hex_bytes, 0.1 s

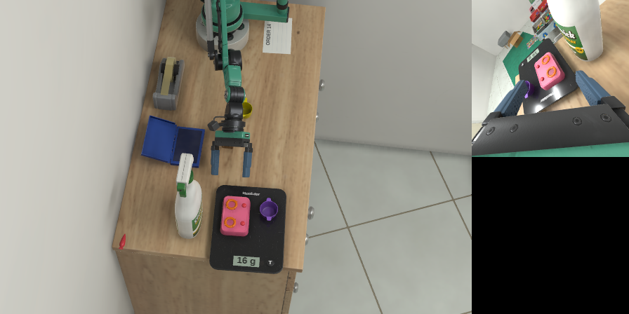R -1 1613 902, -6 51 -86, -85 43 31, 76. Camera 1698, 1 86 50, 100 -1 0

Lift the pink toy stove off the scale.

7F77E48327FB80471F00D
